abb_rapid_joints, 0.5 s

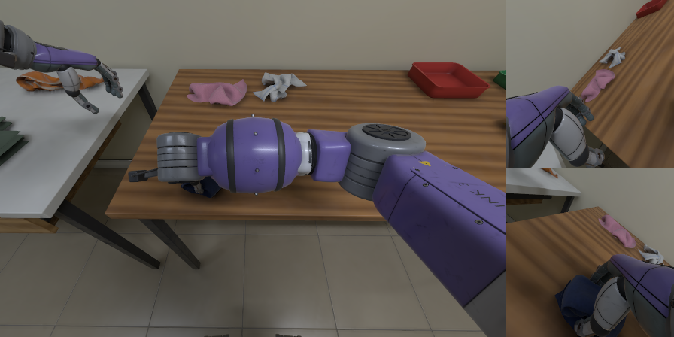R joints 102 3 -90 97 32 -89 87, 485 136 16, 0 1 -100, 99 11 0, 56, tips 15 12 124, 21 82 126, 4 82 125, -12 82 122. L joints 149 68 -120 87 -70 44 164, 600 348 173, 8 -3 -100, -88 46 -9, 50, tips 14 -14 124, 21 -79 126, 4 -80 126, -13 -80 122. Torso joints 343. Base. Head 0 52. Camera 185 0 435, 62 0 -78, 0 -100 0
T_ROB_R: MoveAbsJ [101.7,3.2,-90.3,97.0,32.3,-88.8,87.3], vmax, fine, tool0;
T_ROB_R: g_MoveTo 55.6;
T_ROB_R: Set_thumb [14.8,11.5,124.1];
T_ROB_R: Set_index [21.4,82.1,125.5];
T_ROB_R: Set_middle [3.9,82.2,125.2];
T_ROB_R: Set_ring [-12.4,82.4,121.6];
T_ROB_L: MoveAbsJ [149.0,67.6,-120.2,87.4,-69.9,44.0,164.4], vmax, fine, tool0;
T_ROB_L: g_MoveTo 50.1;
T_ROB_L: Set_thumb [14.4,-14.3,124.4];
T_ROB_L: Set_index [21.4,-79.1,125.8];
T_ROB_L: Set_middle [3.6,-79.6,125.8];
T_ROB_L: Set_ring [-12.8,-79.7,121.7];
Set_torso [342.5];
Set_base [0.0,0.0,0.0];
Set_head [0.0,51.7];

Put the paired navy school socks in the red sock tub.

T_ROB_R: MoveAbsJ [101.2,3.0,-90.6,95.8,32.1,-87.8,86.6], vmax, fine, tool0;
T_ROB_R: g_MoveTo 53.7;
T_ROB_R: Set_thumb [15.0,11.8,124.1];
T_ROB_R: Set_index [21.4,81.1,125.6];
T_ROB_R: Set_middle [3.9,81.2,125.2];
T_ROB_R: Set_ring [-12.4,81.4,121.6];
T_ROB_L: MoveAbsJ [148.8,67.5,-120.1,87.1,-69.7,43.9,164.2], vmax, fine, tool0;
T_ROB_L: g_MoveTo 50.2;
T_ROB_L: Set_thumb [14.6,-14.6,124.4];
T_ROB_L: Set_index [21.3,-78.9,125.8];
T_ROB_L: Set_middle [3.7,-79.7,125.8];
T_ROB_L: Set_ring [-12.8,-79.3,121.8];
Set_base [0.0,-0.1,0.0];
Set_head [-0.1,51.7];
